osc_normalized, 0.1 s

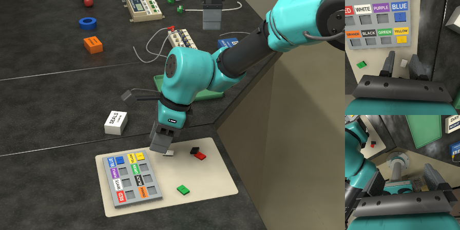R 595 -219 1134, 0 0 -100, 0 -100 0, 94. L 709 -44 907, 34 9 -94, 8 -99 -7, 36. Camera 627 872 1622, 5 -82 -57, -100 -4 -2

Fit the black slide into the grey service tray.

[0.000, 0.000, 0.000, 0.000, 0.000, 0.000, -1.00, -0.095, -0.030, -0.012, 0.017, 0.035, -0.085, 0.23]
